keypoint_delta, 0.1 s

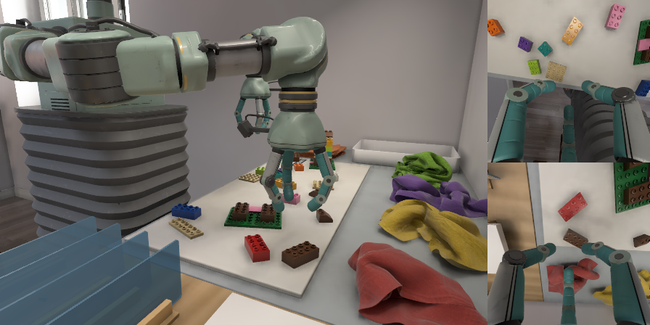R 84 187 497, 0 100 0, 81 0 58, 47, tips 0 -31 146, 27 16 147, -27 16 147. L 35 127 959, 0 100 0, 21 0 -98, 47, tips 0 32 146, 27 -16 146, -27 -16 147. Base. Camera 317, 0 24 97, 100 0 0

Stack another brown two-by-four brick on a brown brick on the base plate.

R500504499503501503496501498t500500501i500500500m500500500 L500500499t500500500i500500500m501501500
